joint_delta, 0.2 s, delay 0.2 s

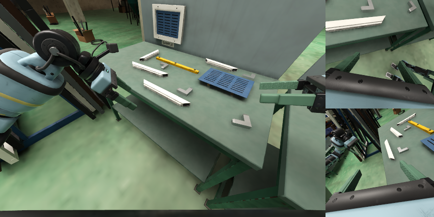R joints 77 98 -35 130 -43 36 -23, 439 -270 225, 50 77 -39, 75 -61 -25, 110. L joints 102 41 -50 109 -87 86 -4, 514 120 144, 13 -56 -82, -93 -36 9, 110. Torso joints 351. Base. Head 0 47. Camera 213 0 402, 68 0 -73, 0 -100 0

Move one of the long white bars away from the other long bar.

R500500501500500501501500 L575464419488485534507500
